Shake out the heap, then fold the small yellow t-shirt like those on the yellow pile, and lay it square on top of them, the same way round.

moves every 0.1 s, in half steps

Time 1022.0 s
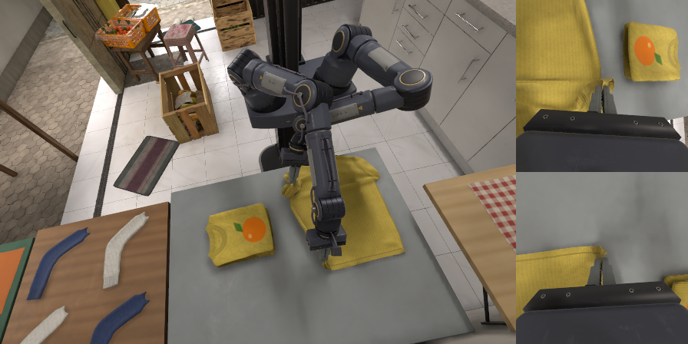C558 R521719292495592461402488483003e516628384 L500706358477584450404471495003e586635389

R518492507499504507500 L550486513498506514500
R518492507497502508500 L550490513497506512500
R518496507497502508500 L551492512497508512500
R518496505497504508500 L554498513497508512500
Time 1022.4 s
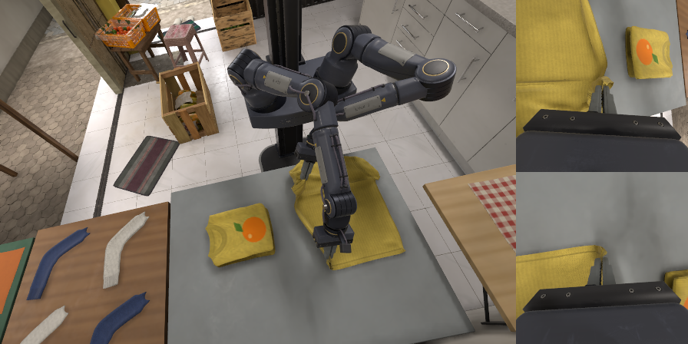C558 R525718293490591460403483486003e520631387 L511704361467580449407462500003e602634396

R518498505499504507500 L552502514497506512500
R516500506499504507500 L550508513497506512500
R516502506499504507500 L550510513497508512500e573524555
R518506505497504508500 L550516513497508512500e571542560
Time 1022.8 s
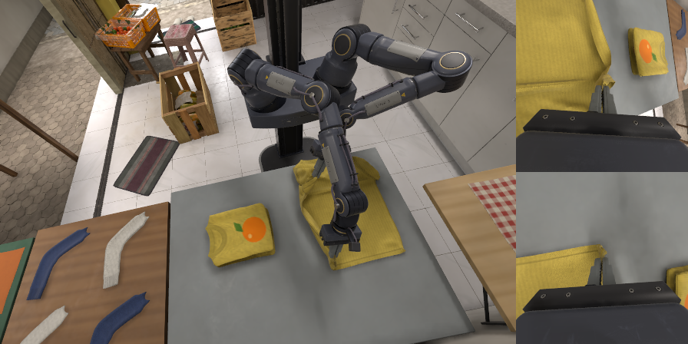C558 R528719294484590460403477489003e523635389 L522706363458575450411454506003e617637406

R518508505497502508500 L548520514499506512500
R515510504498502510500 L544528511498504510500
R513508505498504510500 L542530510
R511514504498506510500 L538538512499502503500
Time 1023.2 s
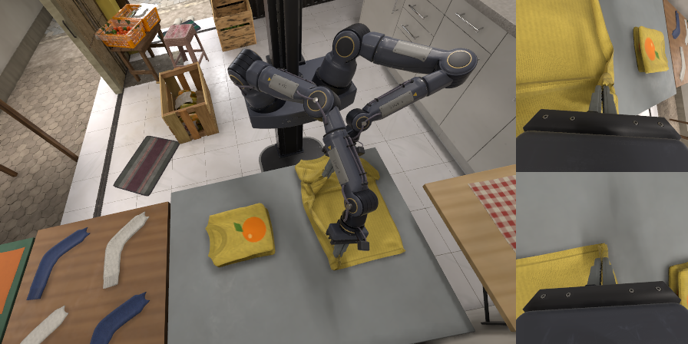C558 R532721295478588459405471491003e525641390 L530711365453572450414450509003e628644417

R511516504498504510500 L534544511
R508520503497504512500 L527550508
R504520505497504512500 L518548505
R502518504498504510500 L511544504
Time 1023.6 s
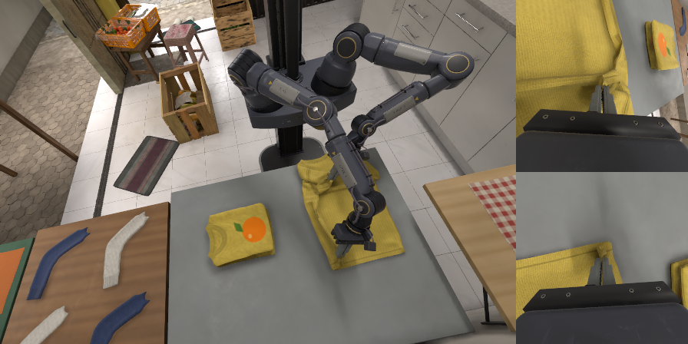C558 R534725295468585458407463495003e524650389 L537722366452572450414449509003e632651423

R499512503499504507500 L505532502
L501516502
hold
hold
L498498501
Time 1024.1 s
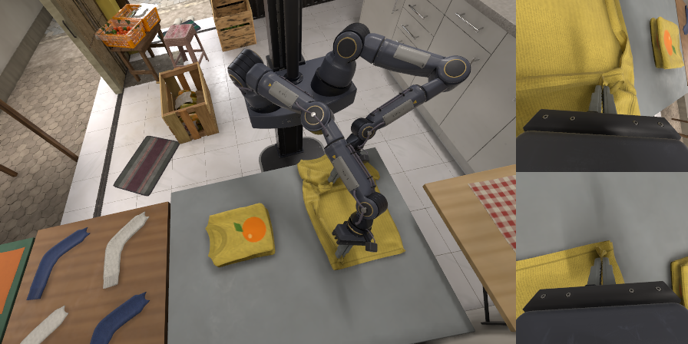C558 R534727295466584458408461496003e522654388 L537725366452572450414449509003e633655424

hold
L498500501
R496498502 L496500502
R495498502 L496500500
L496500500
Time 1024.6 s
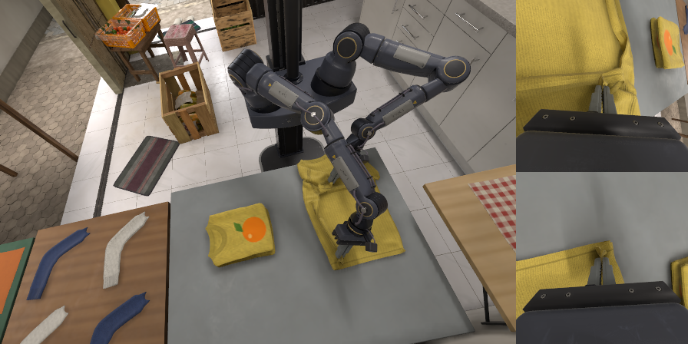C558 R534727295466584458408461496003e522654388 L537725366452572450414449509003e632655424

hold
hold
hold
R499498503496500500500 L500498504499500503500
R501496502492500501500 L501496508500502504500
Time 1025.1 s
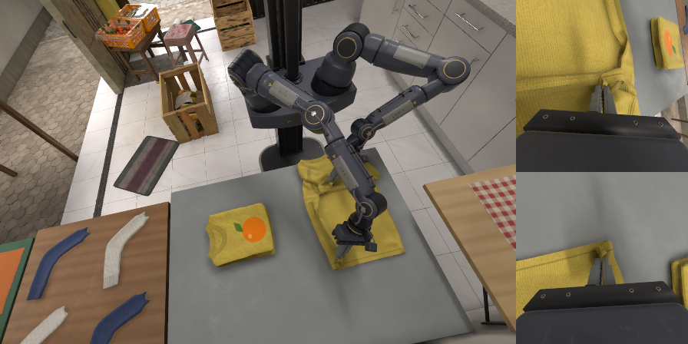C558 R534727295466584457408461496003e523653388 L537726366452572450415449509003e633656424

R505496502487502501500 L503496512499504507500
R507494501485502500500 L506496513497506508500
R507494501483502501500 L506496513498506510500
R508494503483502501500 L506494513498506510500
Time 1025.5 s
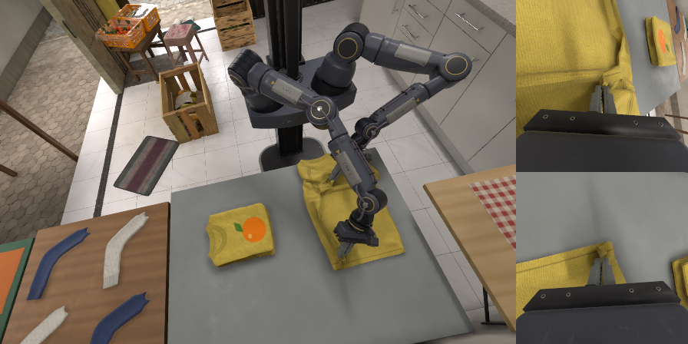C558 R536726295465579450408460501003e527653393 L538725369446568451418444513003e635655429

R505496502487502499500 L505496511499504507500
R505494502489502500500 L502498510498502505500
hold
L499498503
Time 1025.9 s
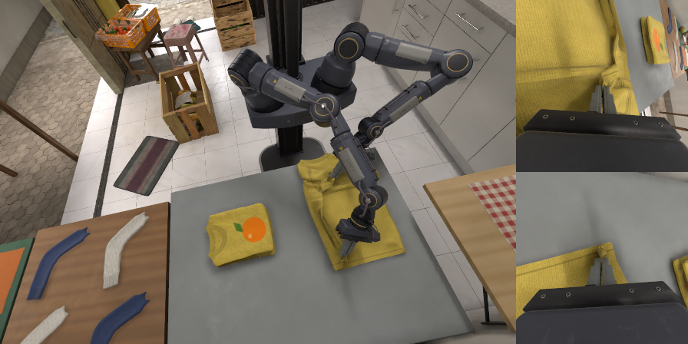C558 R537725295464575444409460505003e529655396 L539725370442566451421441514003e637655432

hold
hold
hold
R498498501500500500517 L498500501500500500517
hold
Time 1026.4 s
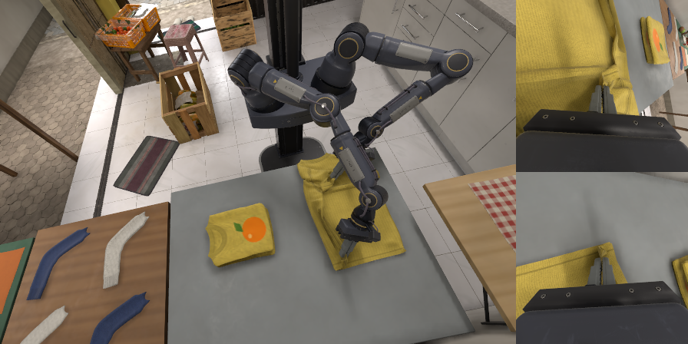C558 R537725295464575444409460505003e529655396 L539724370442566451421441514003e637655432

hold
hold
hold
hold
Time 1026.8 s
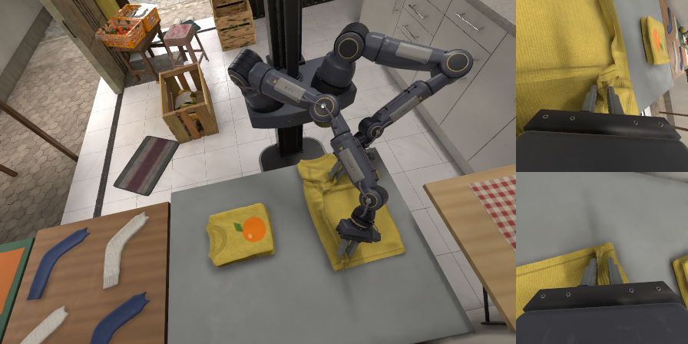C558 R537725295464575444409460505020e529655396 L539725370442566451421441514020e637655432

hold
hold
hold
hold
R496500502501496493500 L498498501499500498500
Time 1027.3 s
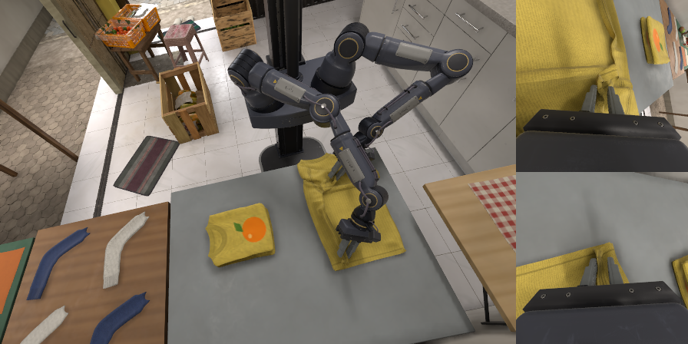C558 R537725295464575444409460505020e529655396 L539725370442566451421441514020e637655432

R498502501503492488503 L499498503500498496503e496490491
R499500503504488481500 L502498504501496493500e495488489
R502502504505484476504 L505500502502496490504
R503502507505484472500 L508500503502496490500
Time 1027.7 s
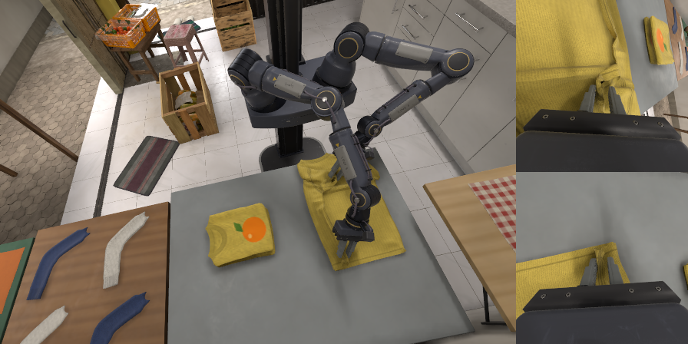C558 R538726295478580444404471497020e531647397 L540725370446568451418444512024e636653430

R505502506505484472500 L509498505502494490500
R513500510505484476500e485452485 L513496505502494490500
R520502511502486479500 L519496504502494490500
R531500515500488480500 L527494508501494488500
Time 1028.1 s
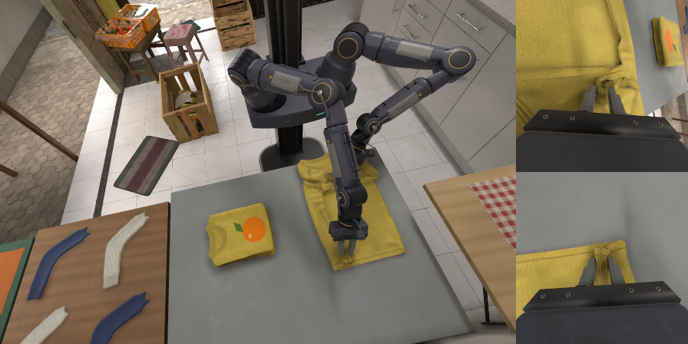C558 R541727297499583445402489485024e528636395 L543724371453573450414450508024e636651430

R536500517501490482500 L531492510503494488503
R531496517500492485503 L535488511504494489500
R522494514500494489506 L539484509506494489506
R513480514 L544476505506494489500
